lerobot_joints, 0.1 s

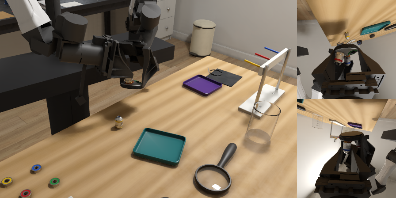R joints 34 12 140 -46 53 -17, 374 22 127, 30 93 -22, -95 28 -13, 32. L joints 31 4 143 -25 65 -23, 372 45 89, 44 -75 -49, 89 43 13, 69. Camera 982 -435 510, -63 57 -52, 64 77 6
{"right_j1.pos": 34.0, "right_j2.pos": 12.3, "right_j3.pos": 140.0, "right_j4.pos": -46.1, "right_j5.pos": 53.3, "right_j6.pos": -17.3, "right_grip.pos": 43, "left_j1.pos": 31.3, "left_j2.pos": 4.2, "left_j3.pos": 143.0, "left_j4.pos": -24.5, "left_j5.pos": 65.3, "left_j6.pos": -23.4, "left_grip.pos": 92}

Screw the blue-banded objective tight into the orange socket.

{"right_j1.pos": 29.7, "right_j2.pos": 14.7, "right_j3.pos": 131.7, "right_j4.pos": -31.9, "right_j5.pos": 37.7, "right_j6.pos": -28.6, "right_grip.pos": 43, "left_j1.pos": 26.8, "left_j2.pos": 7.6, "left_j3.pos": 134.6, "left_j4.pos": -11.5, "left_j5.pos": 51.7, "left_j6.pos": -36.5, "left_grip.pos": 79}
